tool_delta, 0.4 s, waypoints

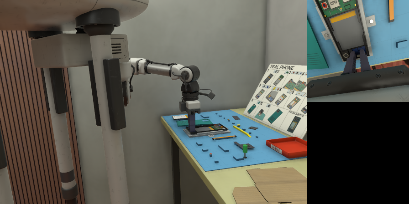R 141 316 961, 2 100 3, 11 2 -99, 12. Base. Camera 346, -1 20 98, 100 6 0

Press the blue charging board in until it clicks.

R500502495499473498496
